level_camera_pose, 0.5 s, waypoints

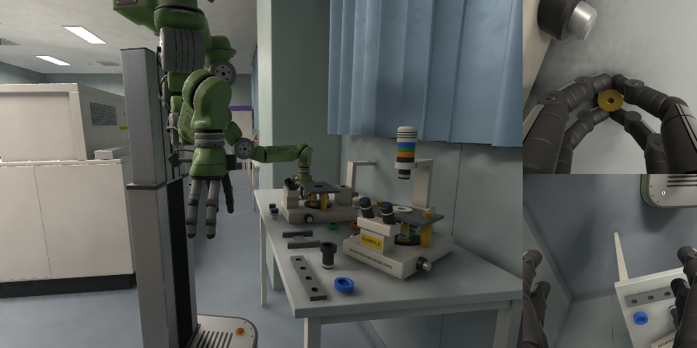R -104 189 553, 0 100 0, 14 0 99, 126, tips 18 -74 147, 18 74 147, -18 74 147, -18 -74 147. L 205 380 1324, 0 100 0, -59 0 81, 0, tips 18 8 147, 18 -6 147, -18 -7 147, -18 7 147. Base. Camera 1195, 0 17 99, 100 2 0
R474547388500600500514500599126t500500500i500500500m500500500r500500500 L551595581500600500441500581000t500500500i500500500m500500500r500500500 B500500500

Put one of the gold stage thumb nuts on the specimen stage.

L553583580500600499426500567000t500487494i500519490m500519490r500480490
